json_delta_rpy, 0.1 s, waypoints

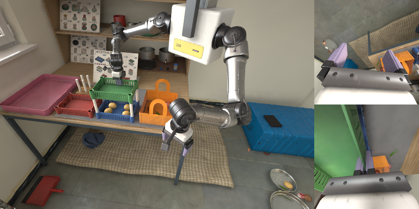R 374 -335 217, 0 0 -100, -81 -59 0, 3. L 550 301 287, 0 0 -100, 0 -100 0, 94. Base. Camera 903 498 813, -58 -51 -63, -68 73 4

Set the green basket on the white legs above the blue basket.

{"right": {"position": {"x": 0.2, "y": 0.9, "z": -3.0}, "rotation": {"roll": 0.0, "pitch": 0.2, "yaw": -0.8}, "grip": 0.00}, "left": {"position": {"x": 0.1, "y": -0.1, "z": 0.0}}, "base": {"forward": -0.1, "left": 0.0, "turn_left": 0.0}}
